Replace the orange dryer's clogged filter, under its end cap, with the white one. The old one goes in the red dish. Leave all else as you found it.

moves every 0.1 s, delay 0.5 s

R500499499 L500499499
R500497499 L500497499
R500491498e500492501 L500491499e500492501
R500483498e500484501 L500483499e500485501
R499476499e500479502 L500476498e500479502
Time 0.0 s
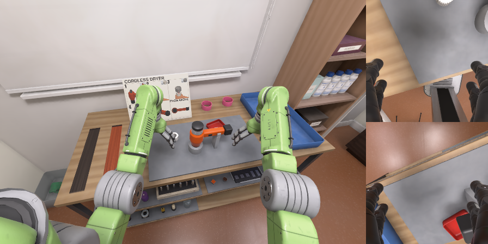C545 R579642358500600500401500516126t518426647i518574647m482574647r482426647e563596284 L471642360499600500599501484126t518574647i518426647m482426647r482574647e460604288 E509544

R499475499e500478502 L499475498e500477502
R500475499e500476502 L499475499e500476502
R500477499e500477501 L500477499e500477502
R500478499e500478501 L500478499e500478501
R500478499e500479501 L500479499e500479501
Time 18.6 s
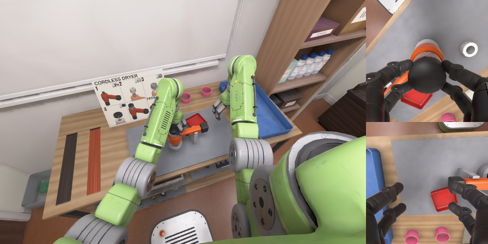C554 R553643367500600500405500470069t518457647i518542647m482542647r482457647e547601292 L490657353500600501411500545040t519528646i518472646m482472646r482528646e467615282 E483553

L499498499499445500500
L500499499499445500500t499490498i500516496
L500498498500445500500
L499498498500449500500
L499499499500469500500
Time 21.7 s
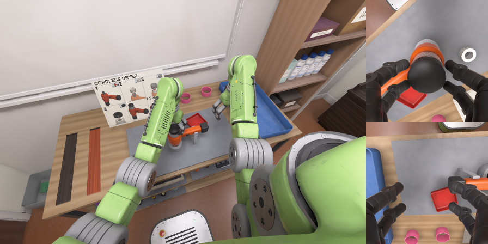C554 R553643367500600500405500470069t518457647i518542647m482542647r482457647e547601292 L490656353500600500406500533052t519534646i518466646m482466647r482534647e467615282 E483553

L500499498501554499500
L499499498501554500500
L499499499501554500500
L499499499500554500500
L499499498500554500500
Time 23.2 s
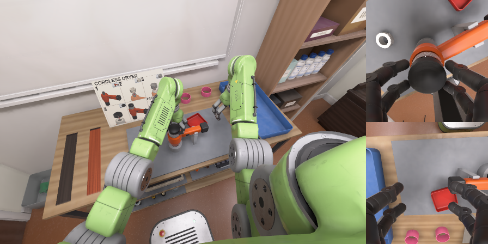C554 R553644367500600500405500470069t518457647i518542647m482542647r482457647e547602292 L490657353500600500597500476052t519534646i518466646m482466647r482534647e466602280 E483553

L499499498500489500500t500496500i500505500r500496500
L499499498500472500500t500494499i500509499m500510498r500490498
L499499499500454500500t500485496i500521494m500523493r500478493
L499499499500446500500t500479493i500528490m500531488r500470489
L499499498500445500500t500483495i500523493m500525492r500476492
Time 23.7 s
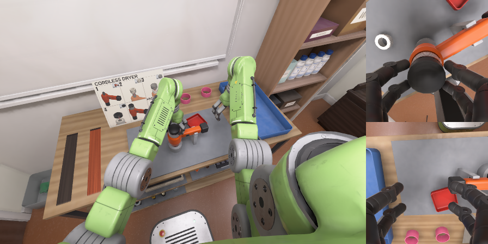C554 R553644367500600500405500470069t518457647i518542647m482542647r482457647e547602292 L490657353500600500597500476048t518532646i518467646m482468647r482532647e466602280 E483553

L499499498500445500500t500488496i500517495m500520494r500482494
L499499498499445500500t500490498i500513497m500516496r500485496
L500499499499445500500t500492498i500511498m500513497r500488497
L499499499500445500500t500493498i500510498m500512497r500489497
L499499498500445500500i500509498m500512497
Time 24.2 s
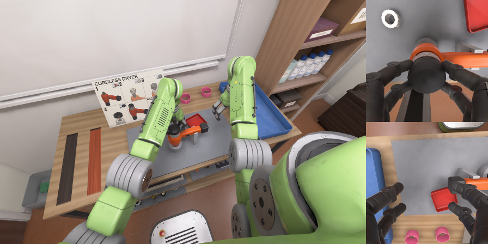C554 R553644367500600500405500470069t518457647i518542647m482542647r482457647e547602292 L490657353500600500593500537040t518528646i518472646m482472646r482528646e466605280 E483553

L499499498499445500500m500511497r500490498
L500499499499445500500
L500499499500445500500t500492498i500511497m500513496r500488497
L499499498500445500500t500491498i500512497m500514496r500487497
L499499498500445499500
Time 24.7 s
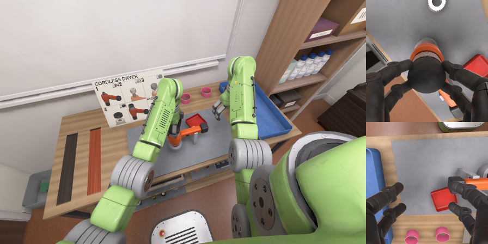C554 R553644367500600500405500470069t518457647i518542647m482542647r482457647e547602292 L490657353500600500515500599041t519528646i518472646m482471647r482528646e467610281 E483553

L500499499500445499500m500514496
L499499499499446500500
L499499499499446500500
L500499499500445499500
L500499498500445499500
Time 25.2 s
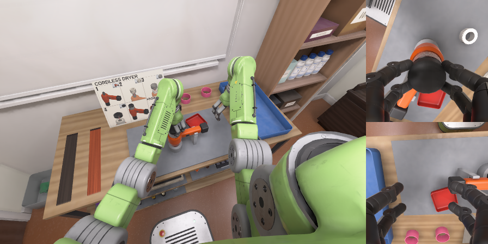C554 R553644367500600500405500470069t518457647i518542647m482542647r482457647e547602292 L490657353500600500422499562041t519528646i518472646m482471647r482528646e467615282 E483553

L499499498500445499500
L499499499500445500500
L499499499500445500500
L499499498500445500500t499492498i501511497m501513497r501488497
L499499498500449499500
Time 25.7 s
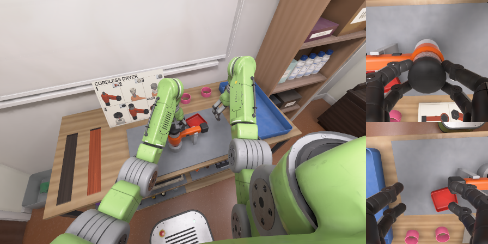C554 R553644367500600500405500470069t518457647i518542647m482542647r482457647e547602292 L490657353499600500404499474041t519528646i518472646m482472646r482528646e468619283 E483553

L499499499500468499500
L499499499500489500500
hold
Lt500491498i501512497r501487497
Lt500493499i501509498m501511498r501490498
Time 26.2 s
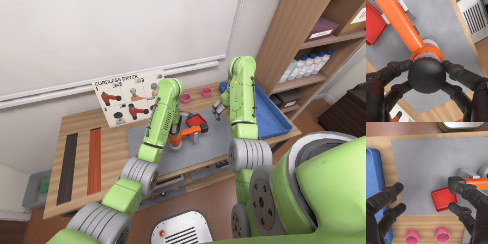C554 R553644367500600500405500470069t518457647i518542647m482542647r482457647e547602292 L490657353500600500485500401041t519528646i518472646m482472646r482528646e468621285 E483553

L499499498501501500500t500498499i500503499m500504499r500497499
L499499498501503500500t500501500i500499500m500499500r500501500
L500499498500503500500t500501500i500499500m500499500r500501500
L500499498500504500500t500502500i500498500m500498500r500501500
L499499498500508500500t500502500i500498500m500498500r500502500
L499499498500515500500t500504500i500497500m500496500r500503500
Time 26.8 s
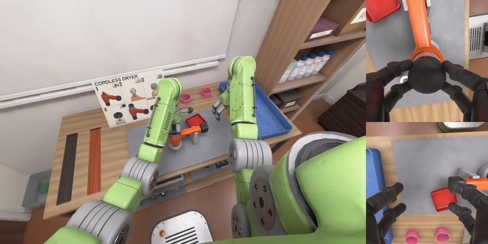C554 R553644367500600500405500470069t518457647i518542647m482542647r482457647e547602293 L490657354500600500513500401041t518529646i518472646m482471647r482528646e468622285 E483553

L499499498501530499500t500502500m500497500r500503500
L499498499501546499500t500502500i500497500r500503500
L499499498500553500500
L499499498500554500500m500499500
L499499498501554500500
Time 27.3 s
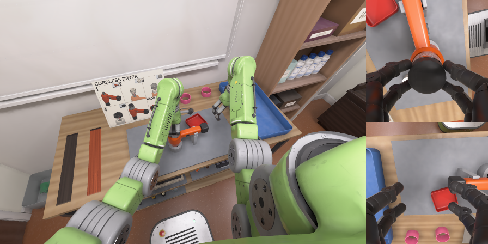C554 R553644367500600500405500470069t518457647i518542647m482542647r482457647e547602292 L490657353500600500505500400046t518531646i518469646m482469647r482531646e468622285 E483553

L499499499501554500500
L500499499500555500500
L500499499500554500500
L499499498501554500500
L499499498501554500500
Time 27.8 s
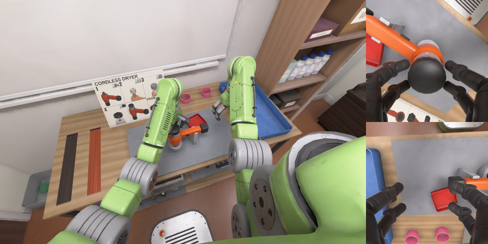C554 R553644367500600500405500470069t518457647i518542647m482542647r482457647e547602292 L490657353500600500430500428052t518534646i518466646m482466647r482534646e468620284 E483553

L499499498501554500500
L499499498500554500500
L499499499500554500500
L499499499501554500500
L499499499501554500500
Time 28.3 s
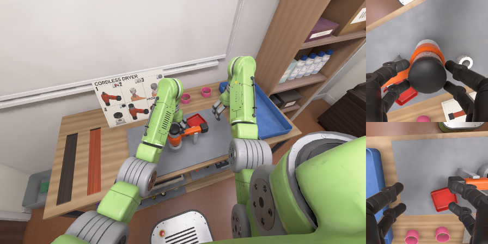C554 R553644367500600500405500470069t518457647i518542647m482542647r482457647e547602292 L490657353500600500403500523052t518534646i518466646m482466647r482534646e467617283 E483553

L500499498501554500500
L499499498500554500500
L499499498500555500500
L499499499501554500500
L499500499501554500500
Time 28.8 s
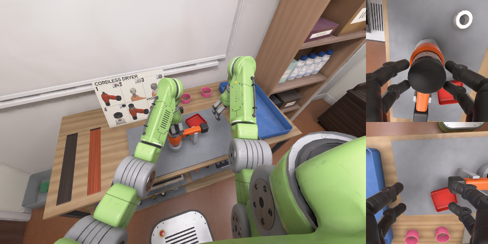C554 R553644367500600500405500470069t518457647i518542647m482542647r482457647e547602292 L490657353500600500470500595052t518534646i518466646m482466647r482534646e467613282 E483553

L500499498500554500500
L499499498500554500500
L499499498501554499500
L499499499501551499500
L499499499500532500500
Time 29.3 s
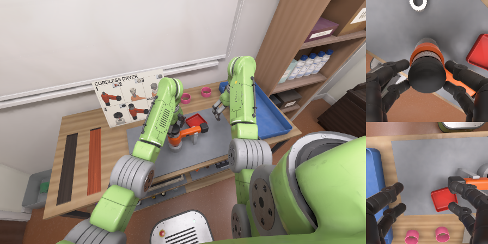C554 R553644367500600500405500470069t518457647i518542647m482542647r482457647e547602292 L490657353500600500566500575052t518534646i518466646m482466647r482534646e467608281 E483553

hold
hold
hold
Lt500496500i500505500m500505500r500495500
L500499498500497500500
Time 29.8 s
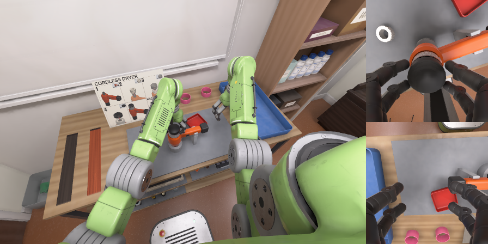C554 R553644367500600500405500470069t518457647i518542647m482542647r482457647e547602292 L490657353500600500599500484052t518534646i518466646m482466647r482534646e466604280 E483553

L500499498500494500500t500496500m500505500
L499499499500489500500t500496500i500499500m500501500r500495500
L499499499500472500500t500499500i500501500m500502500r500499500
L499499498500454500500t500490497i500516496m500517495r500484496
L499499498500447500500t500480493i500532489m500532488r500471489
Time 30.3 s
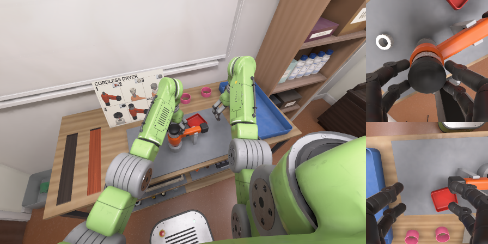C554 R553644367500600500405500470069t518457647i518542647m482542647r482457647e547602292 L490657353500600500597500475048t518532646i518468646m482468647r482532646e466603280 E483553

L499499499500445500500t500473490i500540483m500539483r500462483
L499498499500445500500i500538484m500536485
L499498499500445500500
L500498499500445500500
L499498498500445500500
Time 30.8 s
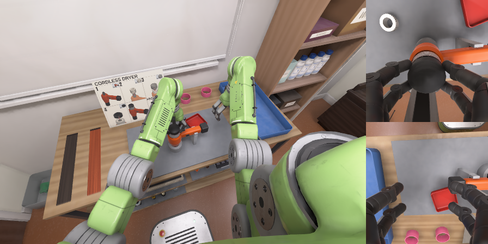C554 R553644367500600500405500470069t518457647i518542647m482542647r482457647e547602292 L490657353500600500596500527042t519529646i518471646m482472646r482529646e466605280 E483553

L499498498500445500500
L499498499500445500500
L499498499499446500500
L499498498499445500500
L499498498500445500500
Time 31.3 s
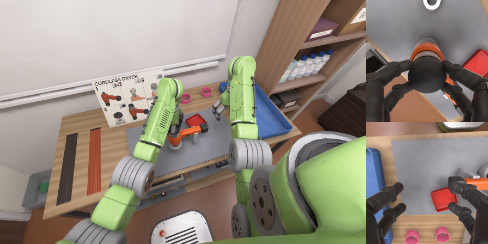C554 R553644367500600500405500470069t518457647i518542647m482542647r482457647e547602292 L490657353500600500524500597040t519528646i518472646m482474646r482528646e467611281 E483553

L500498498500445500500
L500498498500445499500
L499498498500445499500
L499498499499445500500
L499498499499446500500
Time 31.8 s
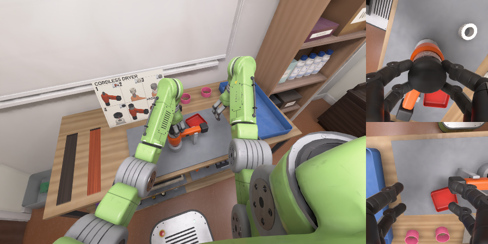C554 R553644367500600500405500470069t518457647i518542647m482542647r482457647e547602292 L490657353500600500428500570040t519528646i518472646m482474646r482528646e467615282 E483553

L499498498500446499500
L499498498500445499500
L499499498500445500500
L500499498500445500500
L500499498500445500500
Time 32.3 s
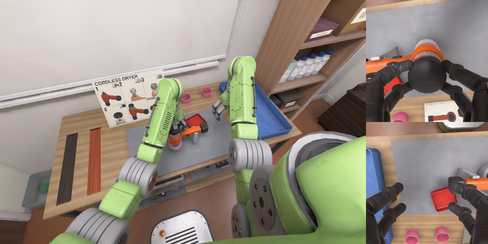C554 R553644367500600500405500470069t518457647i518542647m482542647r482457647e547602292 L490657353499600500404499473040t520528646i518472646m482474646r482528646e468619283 E483553

L500499498500449499500
L500497498500468499500
L500495498
L500493499500499500500
L500492499
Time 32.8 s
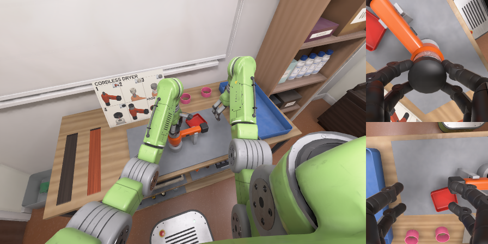C554 R553644367500600500405500470069t518457647i518542647m482542647r482457647e547602292 L490657353500600500475500403040t520528646i518472646m482474646r482528646e468622285 E483553

L500492498i501537483m501534485r501463484
L499495498i501537483m501534485r501463484
L498497498i501537483m501534485r501463484
Li501537483m501534485r501463484
Li501537483m501534485r501463484
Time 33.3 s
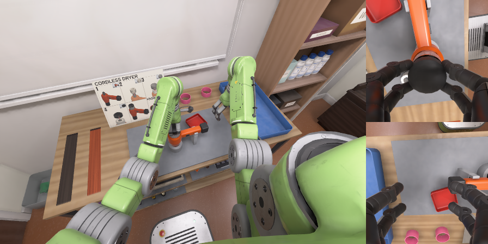C554 R553644367500600500405500470069t518457647i518542647m482542647r482457647e547602292 L490655353500600500513500401040t520528646i518472646m482474646r482528646e468621285 E483553

Li501537483m501534485r501463484
R498499498 L499497498i501537483m501534485r501463484
R487501496 L495486497i501537483m501534485r501463484
R473502493 L487475494i502537483m502534485r502463484
R461503489e488518497 L472474488t498475490i502537483m502534485r502463484
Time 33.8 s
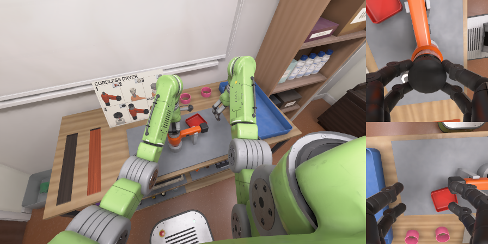C554 R553644367500600500405500470069t518457647i518542647m482542647r482457647e547602292 L490653353500600500513500401040t520528646i518472646m482474646r482528646e468619284 E483553

R452505487 L459480484i502537483m502534485r502463484
R448506487 L452486483i502537483m502534485r502463484
R448506488 L450492482i502537484m502534486r502463485
R449506489 L451496482i502537484m502534486r502463485
R450506489 L451498483i502537483m502534485r502463484
R450506488 L451500483i502538483m502534485r502463484
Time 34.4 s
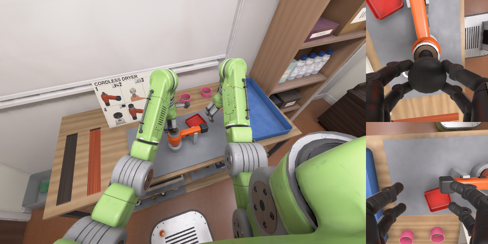C554 R542646364500600500405500470069t518457647i518542647m482542647r482457647e543606290 L483646351500600501513501401040t519528646i518472646m482474646r482528646e464611281 E483553

R451506488 L451502482i502537483m502534485r502464484
R455505489 L450503482i502537484m502534485r502464484
R461503490 L450503482i502537484m502534485r502464484
R471502492 L450504482i502537483m502534485r502463484
R482502495 L452505483i502538483m502534485r502463484
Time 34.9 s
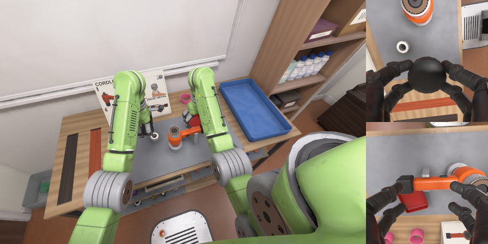C554 R517650359501600500405501470069t518457647i518542647m482542647r482457647e535613289 L461642343501600501513501401040t519528645i518472646m482473646r482528646e453608270 E483553

R492501497 L457505484i502537483m502534485r502464484
L462505486i502537484m502534485r502464484
L472504489i502537484m502534486r502464485
L482502492i502537483m502534485r502463484
L491501496i502538483m502534485r502463484
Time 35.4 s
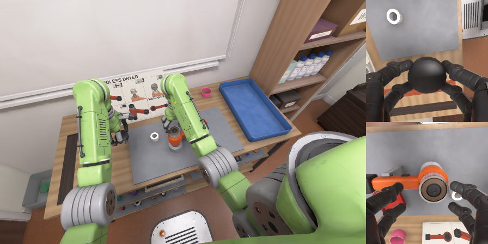C554 R492653354501600500405501470069t518457647i518542647m482542647r482457647e527615290 L431643333501600501513500401040t519528645i518472646m482473646r482528646e444608262 E483553

Li502537483m502534485r502463484
L501499499i502537484m502534486r502464485
Li502537484m502534486r502464485
Li502537483m502534485r502463484
Li502538483m502534485r502463484
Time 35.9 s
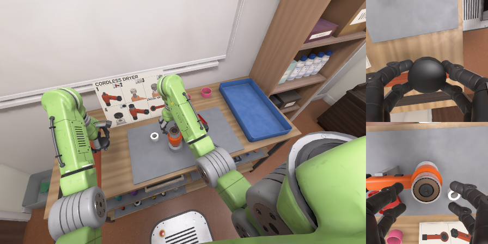C554 R490653353500600500405500470069t518457647i518542647m482542647r482457647e526616290 L413646327501600500513500401040t519528645i518472646m482473646r482528646e438610259 E483553

R501499499 L501499499i502537483m502534485r502463484
L502499499i502537484m502534486r502464485
Li502537484m502534486r502464484
Li502538484m502534486r502463484
Li502538483m502534485r502463484
Li502537483m502534485r502464484
R501501500t500505500i500495500m500495500r500505500 Li502537484m502534486r502464485
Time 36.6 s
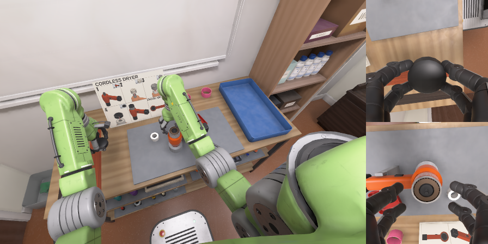C554 R490653353500600500405500470069t518457647i518542647m482542647r482457647e526616290 L412646327500600500513500401040t519528645i518472646m482473646r482528646e438610259 E483553

R501504500 Li502537484m502534486r502464485
R501509500t500505500i500495500m500495500r500505500e500504500 Li502538484m502534486r502463484
R501515500t500504499i500494499m500494499r500506499e501505498 Li502538483m502534485r502463484
R501517500t500511497i500484497m500484497r500516497e501508498 Li502537484m502534486r502463484
R501516499t500501500i500499500m500499500r500501500 Li502537484m502534486r502464485
R501512499t500497501i500504501m500504501r500496501 Li502537484m502534486r502464485
R501508499i500508502m500508502r500493502 Li502538484m502534486r502463484
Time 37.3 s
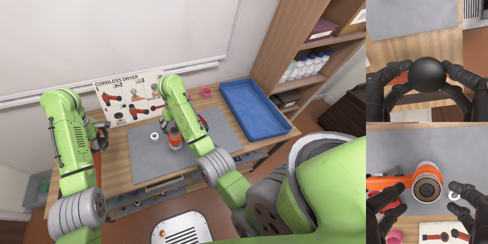C554 R490654354500600500405500470062t518461647i518539647m482539647r482460647e526617290 L412646327500600500513500401040t519528645i518472646m482473646r482528646e438610259 E483553

R501504499i500504501m500504501 Li502538483m502534485r502463484
Ri500501500m500501500r500499500 Li502537484m502534486r502463484
Li502537484m502534486r502464484
Li502537484m502534486r502464484
Li502538484m502534486r502463484
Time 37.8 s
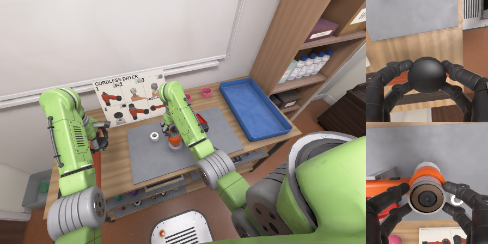C554 R490662354500600500405500470052t518466646i518533646m482533646r482467646e527620289 L412645327500600500513500401040t519528645i518472646m482473646r482528646e438609259 E483553

R500499499501499500500t500505500i500495500m500495500r500505500 Li502538483m502534485r502463484
R500499500501498500500 Li502537484m502534486r502463484
R501500499500497500500t500505500i500495500m500495500r500505500 Li502537484m502534486r502464484
R501500499500497500500t500505500i500495500m500495500r500505500 Li502537484m502534486r502464484
R501499499500497500500t500506500i500495500m500495500r500505500 Li502538484m502534486r502463484
R500499499500497500500t500501500i500495500m500495500r500505500 Li502538483m502534486r502463484
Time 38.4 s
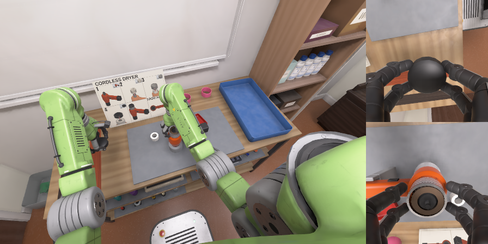C554 R490663354500600500405500470057t518464647i518536647m482536647r482464647e527621289 L412645327500600500513500401040t519528645i518472646m482473646r482528646e438609259 E483553

R501495499t500503499i500496499m500496499r500503499 Li502537484m502534486r502463484
R501486499t500509497i500488497m500489497r500511497 Li502537484m502534486r502463484
R501479499t500515496i500482495m500482495r500519495 Li502537484m503534486r502464484
R501475499t500516496i500479494m500479494r500521494 Li502537484m503534486r502464484
R508474494 Li502538484m503534486r502463484
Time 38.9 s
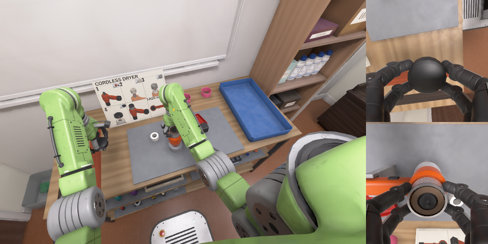C554 R490663354500600500406500465044t518470647i518531647m482530647r482470647e527621289 L412645327500600500513500401040t519528645i518472646m482473646r482528646e438609259 E483553

R520477485t500514496m500479494r500519494 Li502538483m503534486r502463484
R529491479 Li502537484m503534486r503463484
R534510477 Li503537484m503534486r503463484
R533527478 Li503537484m503534486r503464484
R529537483 Li503538484m503534486r503464484
